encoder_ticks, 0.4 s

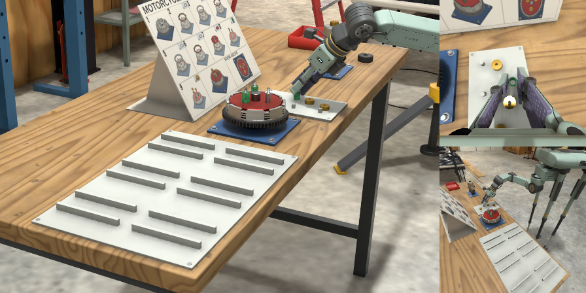R joints 68 86 -77 131 -114 77 49, 731 13 36, 60 15 -79, 24 -97 0, 17. Torso joints 617. Base. Camera -447 1326 626, 69 -61 -40, -66 -75 2
2820,3021,1170,3538,755,2926,2607,17,617,0,0,2048

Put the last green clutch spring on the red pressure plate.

2802,3069,1249,3514,837,2961,2602,0,617,0,0,2048
